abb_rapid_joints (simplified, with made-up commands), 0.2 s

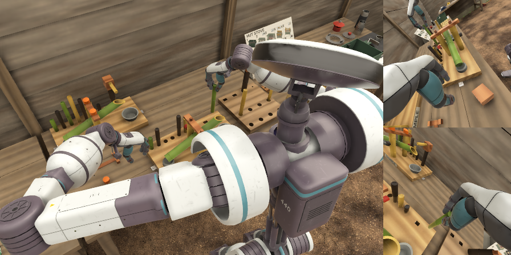R joints 54 41 -45 115 44 -78 27, 660 -120 1025, 0 -1 -100, 90 43 0, 11, tips 21 41 153, 30 70 155, 5 73 155. L joints 56 79 -70 114 102 -43 -49, 488 338 915, -1 -1 -100, -36 93 -1, 47, tips 22 -24 153, 30 -91 155, 6 -92 154. Torso joints 552. Base. Camera -297 423 1985, 60 -26 -76, -39 -92 1
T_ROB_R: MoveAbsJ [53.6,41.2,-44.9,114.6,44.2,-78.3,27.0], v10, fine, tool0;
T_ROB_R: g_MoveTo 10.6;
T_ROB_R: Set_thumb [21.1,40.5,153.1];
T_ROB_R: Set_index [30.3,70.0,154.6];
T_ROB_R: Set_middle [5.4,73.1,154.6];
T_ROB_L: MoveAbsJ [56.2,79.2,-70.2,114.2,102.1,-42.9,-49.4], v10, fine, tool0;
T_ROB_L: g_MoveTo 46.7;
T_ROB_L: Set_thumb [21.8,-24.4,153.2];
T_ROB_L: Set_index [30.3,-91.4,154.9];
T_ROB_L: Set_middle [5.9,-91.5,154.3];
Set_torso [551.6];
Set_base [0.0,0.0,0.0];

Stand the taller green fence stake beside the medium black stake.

T_ROB_R: MoveAbsJ [55.7,35.2,-48.3,113.7,39.9,-81.0,30.6], v300, fine, tool0;
T_ROB_R: g_MoveTo 0.0;
T_ROB_R: Set_thumb [23.1,54.4,149.4];
T_ROB_R: Set_index [29.6,61.6,151.5];
T_ROB_R: Set_middle [5.9,67.3,152.3];
T_ROB_L: MoveAbsJ [53.1,80.9,-69.9,108.5,108.7,-41.3,-58.6], v300, fine, tool0;
T_ROB_L: Set_thumb [21.9,-24.1,153.3];
T_ROB_L: Set_middle [5.9,-91.0,154.1];
